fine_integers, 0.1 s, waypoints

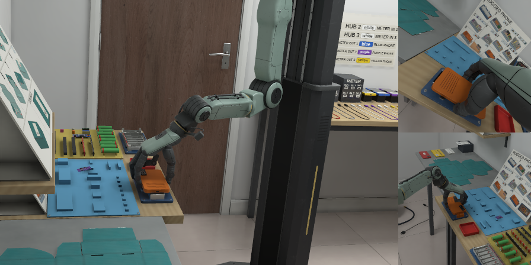R 515 53 37, 2 -1 -100, 95 -31 2, 75, tips 20 10 149, 31 103 150, 8 103 150, -14 49 78. Camera 1319 1511 705, -53 -80 -29, -85 53 9
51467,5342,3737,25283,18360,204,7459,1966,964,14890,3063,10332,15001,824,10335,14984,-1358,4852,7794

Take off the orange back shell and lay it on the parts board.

51539,5343,3824,25173,18555,167,5869,2069,3611,14636,2969,9084,14951,825,9091,14786,-1358,4851,7500
